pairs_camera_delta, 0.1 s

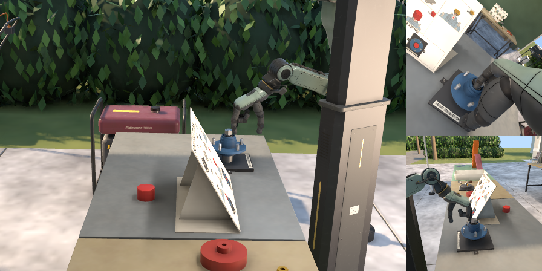R 161 -22 2194, -4 95 32, -99 0 -11, 52, tips 19 4 149, 19 97 151, 8 53 89, -13 48 79. Base. Camera 816, 3 -95 -32

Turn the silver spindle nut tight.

position x=-13 y=+3 z=-6 rotation rx=-0.1 ry=-0.9 rz=-0.7 grip=+3 thumb thumb_x=+0 thumb_y=+0 thumb_z=+0 index index_x=+2 index_y=+8 index_z=+0 middle middle_x=+0 middle_y=+0 middle_z=+0 ring ring_x=+0 ring_y=+0 ring_z=+0 | base forward=+0 left=+0 turn_left=+0.0
